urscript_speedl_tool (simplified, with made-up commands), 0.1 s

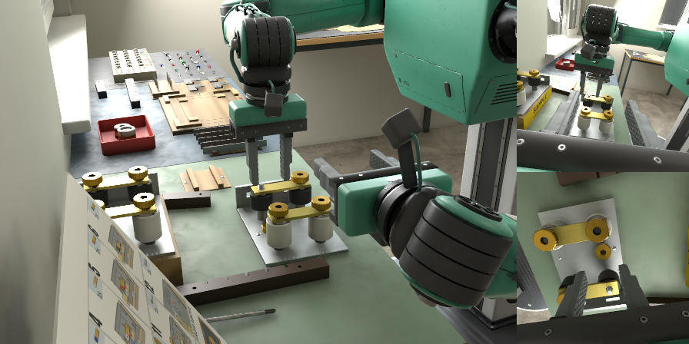R 6 390 837, 1 100 -1, -96 0 -27, 40. L 96 274 604, -27 5 96, 96 -1 27, 58. Base. Camera 504, -1 42 91, 100 3 0

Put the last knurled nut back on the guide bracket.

right: speedl(in_tool([0.002, 0.002, 0.044, 0.00, 0.00, 0.00]), a=5)
right: rq_move(162)
left: speedl(in_tool([0.000, 0.000, 0.000, 0.00, 0.00, 0.00]), a=5)
left: rq_move(120)
set_base([0.000, 0.000, 0.00])
